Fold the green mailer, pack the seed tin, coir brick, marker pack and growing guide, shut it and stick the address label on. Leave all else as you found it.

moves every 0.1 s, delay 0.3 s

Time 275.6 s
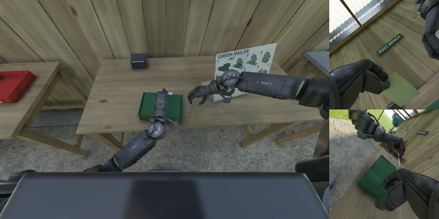C558 R539627340491600500402492515036t512515604i518563605m503563605r489564602l477565592e611555285 L500615343508547588496588453000t512465604i519458604m507457605r491464547l482465543e435625247 E500558

R492498506
hold
hold
Lt501488496i498507497
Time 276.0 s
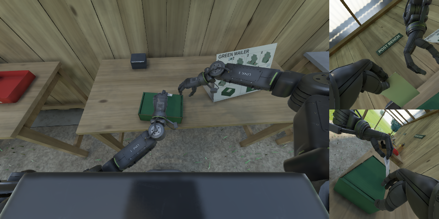C558 R528627352486599501402486513036t512515604i518563605m503563605r489564602l477565592e599560295 L500618343508547588496588453000t512465604i519458604m507457605r491464547l482465543e435625247 E500558

hold
hold
R500500500 L499500500
hold
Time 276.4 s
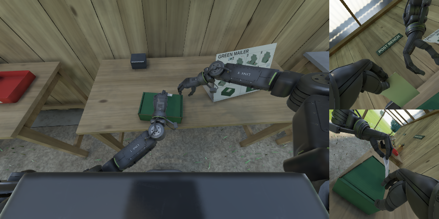C558 R528627352486599502402486513036t512515604i518563605m503563605r489564602l477565592e599560296 L500618343508547588496588453000t512466604i519458604m507458605r491464547l482465543e435626247 E500558

hold
R500499499
hold
L499499499m497511493
hold
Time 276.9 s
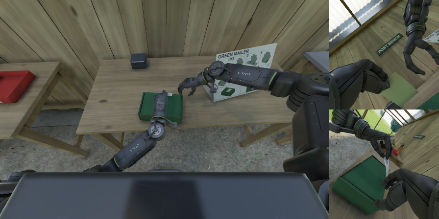C558 R528627352486599502402486513036t512515604i518563605m503563605r489564602l477565592e599560296 L500618343508547588496588453000t512465604i519457605m507458605r491464547l482465543e435625247 E500558

R493501499 L499504501t502488495
R482502499 L499513503m499509494
R472504499e483499512 L498521503
R466505499 L498525500
R464506500500500499500 L498526494m500508495
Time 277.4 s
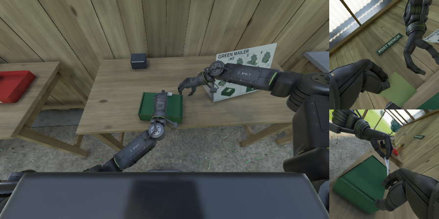C558 R528627352486599502402486513036t512515604i518563605m503563605r489564602l477565592e599560296 L499618343508547588496588453000t512466604i519457605m505458605r491464547l482465543e435626247 E500558

R463508500500500498500 L498525488
R464509500500500497500 L498524484
R464511500500500495500 L498524483t501488495m498510494
R465513501500500493500 L498526484
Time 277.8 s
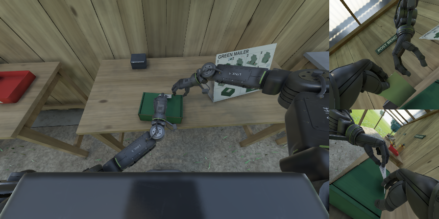C558 R520629352486599501402486513036t512515604i518563605m503563605r489564602l477565592e593560300 L499624344508547588496588453000t512466604i519457605m504458604r491464547l482465543e435625247 E500558

R465514502500500492500 L498527486
R471515501500500493500 L498523490m502505497
R482518500 L499515494m503503498
R492520499500500498500
